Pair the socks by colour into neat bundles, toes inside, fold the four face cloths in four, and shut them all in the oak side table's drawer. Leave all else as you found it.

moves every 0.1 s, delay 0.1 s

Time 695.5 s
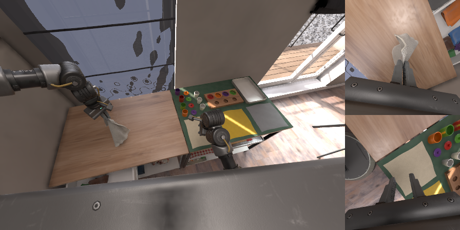C557 R539667332495597524510477597033e566643251 L407648342501600500441500419005e370548303 E494557

L498491511500516501500
L497490511500516501500
L497491510500516501500
L497491510500517501500
L497491510500517501500e509489506
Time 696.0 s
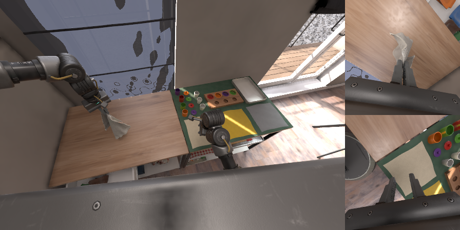C557 R539667332495597524510477597033e566643251 L406643347500600500421500439005e373545306 E494557

L497491511500516501500
L497492511500516501500
L497492511500516502500
L497492511500516502500
L497492511500516501500
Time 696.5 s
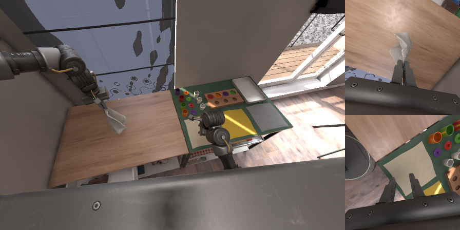C557 R539667332495597524510477597033e566643252 L404639353497600500407497464005e377540308 E494557

L497493511500517501500
L497493512500517501500
L497493512500516501500
L497493512500516501500
L497493512500516502500
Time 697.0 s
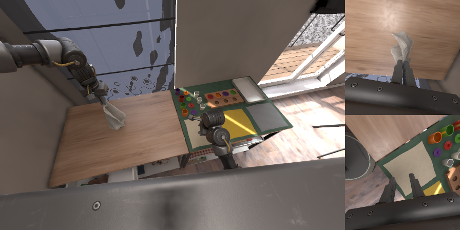C557 R539667332495597524510477597033e566643252 L402635359496600501400496492005e380537311 E494557

L497493512500516501500e505500503
L497494513500516501500
L496495513500516501500
L497495513500517502500
L497495513500517501500e507500504
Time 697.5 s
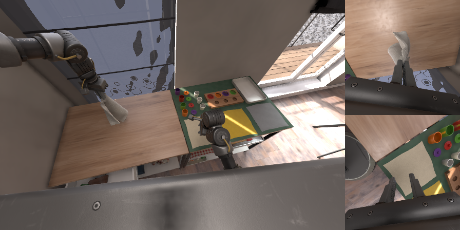C557 R539667332495597524510477597033e566643252 L401632365494600502402494521005e385535313 E494557

L498495513500516501500e506504504
L497496512500515501500
L497497511500514501500
L497498510500512501500
L498498507500509501500
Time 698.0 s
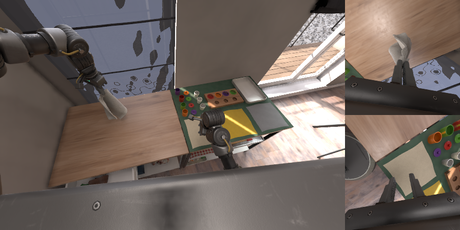C557 R539666332495597524510477597033e566643252 L399630372493600504412492546005e389536315 E494557

L499498505500506501500
hold
L500500501501502500500
hold
L500500499500500500500
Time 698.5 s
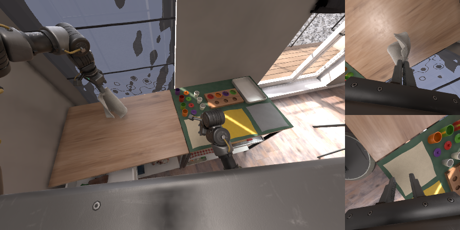C557 R539667332495597524510477597033e566643252 L399630374493600505416491553005e389536315 E494557

hold
hold
hold
hold
hold
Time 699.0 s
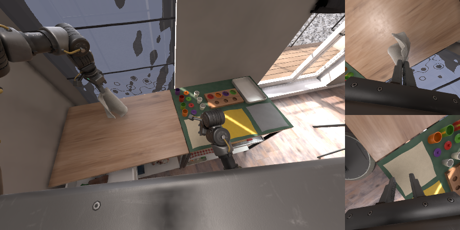C557 R539667332495597524510477597033e566643252 L399630373493600504415491552005e389536316 E494557

hold
hold
hold
hold
hold
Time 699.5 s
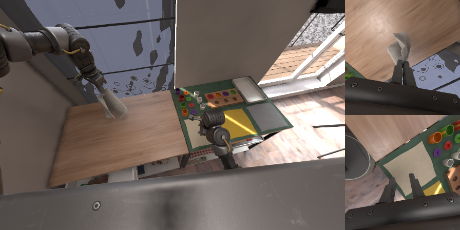C557 R539667332495597524510477597033e566643252 L399630373493600504415491552005e389536316 E494557

hold
hold
hold
hold
hold
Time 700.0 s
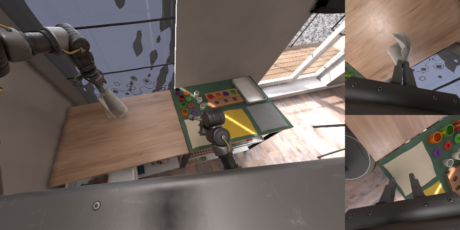C557 R539666332495597524510477597033e566643252 L399630373493600504415492552005e389536316 E494557

hold
hold
hold
hold
hold
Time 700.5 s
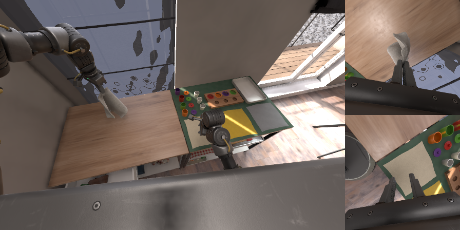C557 R539666332495597524510477597033e566643252 L399630373493600504415491552005e389536316 E494557

hold
hold
hold
hold
hold
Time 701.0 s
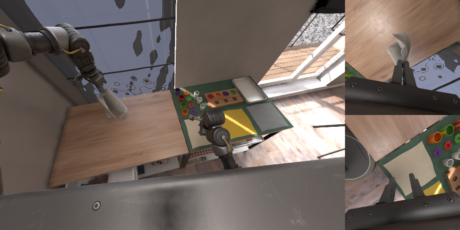C557 R539666332495597524510477597033e566643252 L399630373493600504415491552005e389536316 E494557

hold
hold
hold
hold
hold
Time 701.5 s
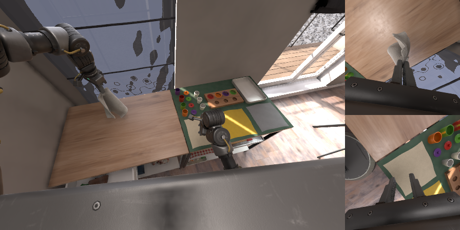C557 R539667332495597524510477597033e566643252 L399630373493600504415491552005e389536316 E494557

hold
hold
hold
hold
hold
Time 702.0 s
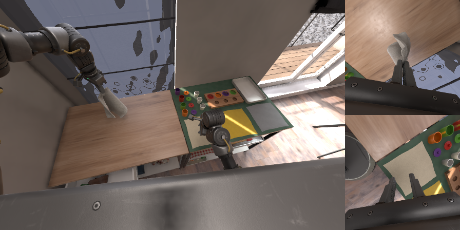C557 R539666332495597524510477597033e566643252 L399630373493600504415491552005e389536316 E494557

hold
hold
hold
hold
hold
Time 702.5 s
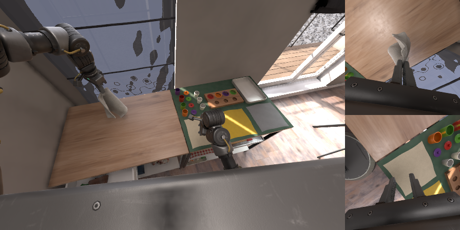C557 R539666332495597524510477597033e566643252 L399630373493600504415491552005e389536316 E494557

hold
hold
hold
hold
hold
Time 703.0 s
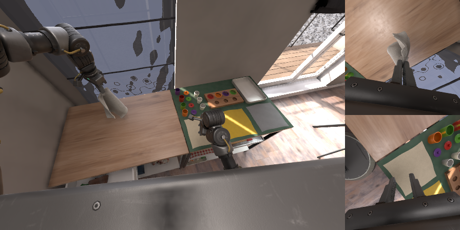C557 R539667332495597524510477597033e566643252 L399630373493600504415491552005e389536316 E494557

hold
hold
hold
hold
hold
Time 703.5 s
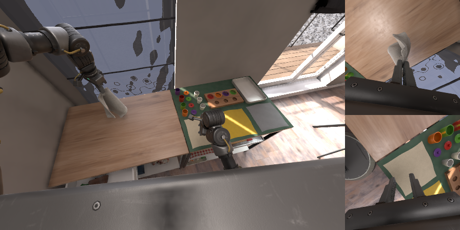C557 R539666332495597524510477597033e566643252 L399630373493600504415491552005e389536316 E494557

hold
hold
hold
hold
hold
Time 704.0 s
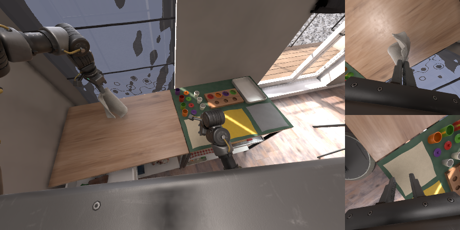C557 R539667332495597524510477597033e566643252 L399630373493600504415491552005e389536316 E494557

hold
hold
L502503499
L505508498
L509515495
L512521493
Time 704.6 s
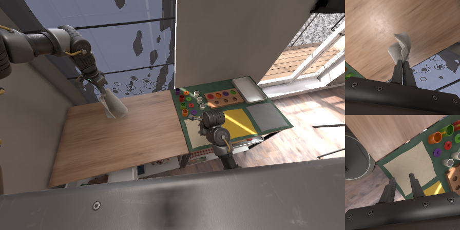C557 R539666332495597524510477597033e566643252 L401633373493600504415492552005e390537316 E494557

L515526491
L517528489
L519529488
L521528487501501501500
L522527487501501502500
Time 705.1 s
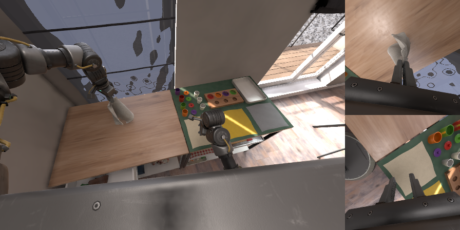C557 R539666332495597524510477597033e566643252 L410647367492600505415491553005e391546317 E494557

L523526486502500502500
L524526485501500502500
L524525485501500503500
L524524485501500503500
L525524485502500502500
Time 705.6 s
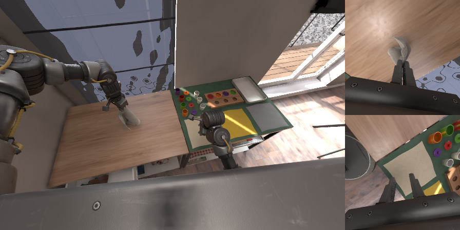C557 R539666332495597524510477597033e566643252 L422660360488599507416486552005e396555320 E494557

L525524485502501502500
L525525484502501502500
L524525485501500502500
L524525485501500502500
L523525485501500503500
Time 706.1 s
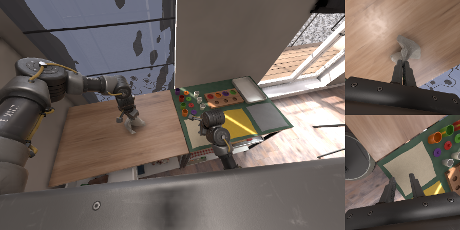C557 R539666332495597524510477597033e566643252 L434673352484598509417482552005e405565322 E494557

L524525485502500503500e526519503
L524525485
L524524485502500502500
L524524485501500502500
L525524485502500502500
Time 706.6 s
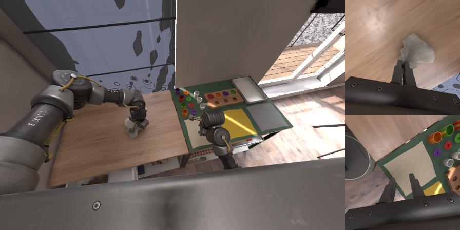C557 R539667332495597524510477597033e566643252 L446686344481597512417477551005e418576322 E494557

L525524485502501502500e524528494
L524523485502501503500e523530491
L524523484501500503500
L525522485502500503500
L526522484
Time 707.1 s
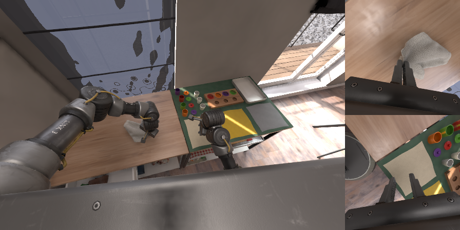C557 R539667332495597524510477597033e566643252 L459698336476596514418472551005e432589318 E494557

L526522484502500503500
L526522484e530526484
L526521484502500502500e528526482
L522518486502500502500e523524482
L519515488502500502500e521521482
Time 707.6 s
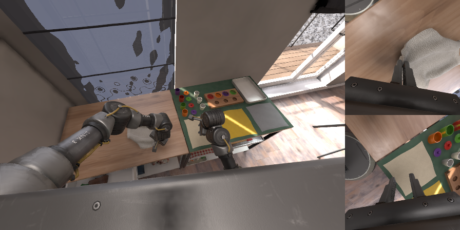C557 R539667332495597524510477597033e566643252 L472709328473595517420468550005e446602310 E494557

L514511491501500502500e516515486
L510508494
hold
hold
hold
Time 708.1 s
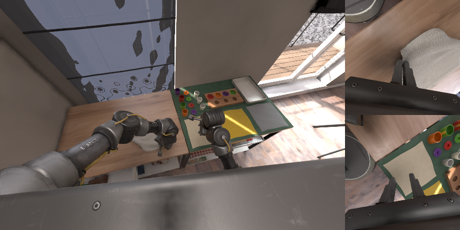C557 R539666332495597524510477597033e566643252 L476712326471594518420466550005e451606305 E494557

hold
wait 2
L500500500500500500510
L500499500500500500522
hold
L500499500
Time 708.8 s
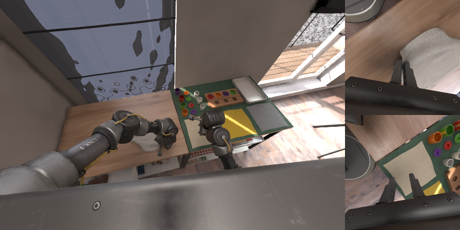C557 R539666332495597524510477597033e566643252 L476712326471594517420466550021e451606306 E494557

L500499500
hold
hold
hold
L501495499499500499503
L502490498498500496507
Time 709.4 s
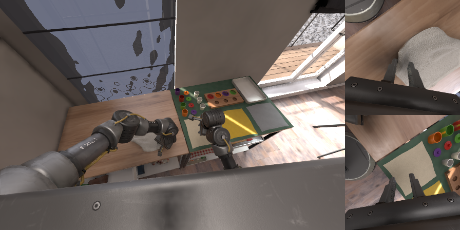C557 R539666332495597524510477597033e566643252 L476712326471594517420466550027e450605306 E494557

L502485498497499494500
L502482498496496492500
L499480498497491493500
L495481499498486494500
L491483500499484495500
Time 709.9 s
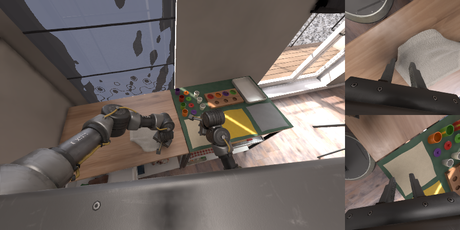C557 R539666332495597524510477597033e566643252 L477703325481597511413478544034e439600311 E494557

L488484501499483495503
L484485501499483495500
L481487501499482494500
L479489501499482494500
L479490501499483495500
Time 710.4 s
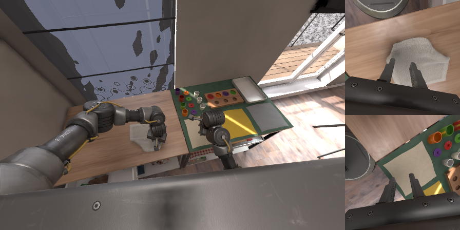C557 R539666332494597524510477597033e566643252 L469696325488599505402487516037e423598313 E494557

L478490501499483495500
L479490502499483495503
L479491502499483495500
L480492502499483495500
L481492501500483496500
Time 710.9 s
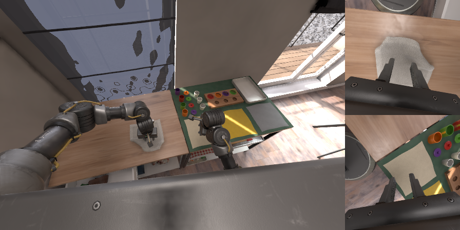C557 R539666332494597524510477597033e566643252 L458691326496600501401496485040e406596310 E494557

L483492502500483497500
L484492502500483498500
L484492502500482499500
L484492502501482500500
L483493502501482500500
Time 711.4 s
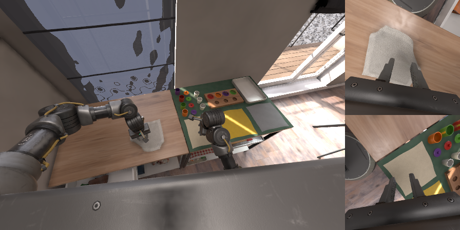C557 R539666332494597524510477597033e566643252 L449686327500600500410500455040e396595307 E494557

L484493502501482500500e486490498
L484492502500482500500e486486501
L484492503500482500500e486488499
L484493502500483499500e486494495
L484493502501483500500e486495494
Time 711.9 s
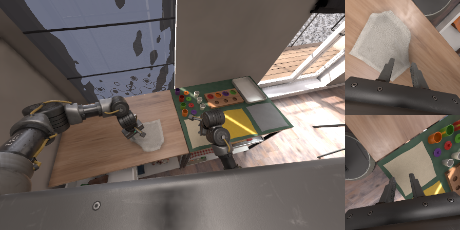C557 R539667332494597524510477597033e566643252 L441683328500600502429501429040e388590305 E494557

L483493502501482500500
L484493503501482500500
L485494503500482499500e488492496
L485495502500483500500e488488498
L484494503501483500500e488490497
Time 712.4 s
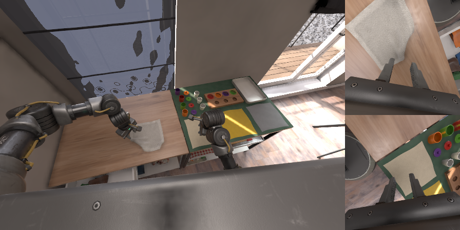C557 R539667332495597524510477597033e566643252 L433680330500600503455503411040e382587303 E494557

L484495502501482500500e488494495
L484495502500482499503
L485495502500482499500
L485496503501482500500
L485497503501482500500
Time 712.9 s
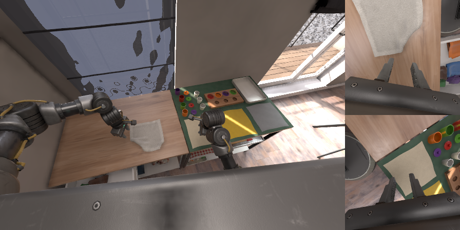C557 R539666332495597524510477597033e566643252 L425677331500600504485504401043e376585300 E494557

L485497502500483500500
L487497502500485500500
L489498502501487500500
L492499501501490500500
L495500501500493500500
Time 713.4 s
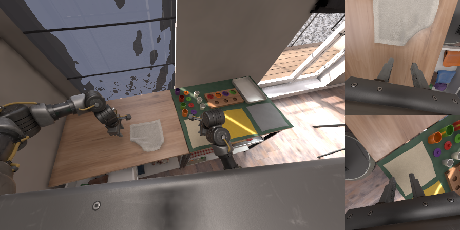C557 R539666332495597524510477597033e566643252 L418675332499600505513505401043e372584297 E494557

L498500501
L499500500
hold
hold
hold
R500502500 L500502500
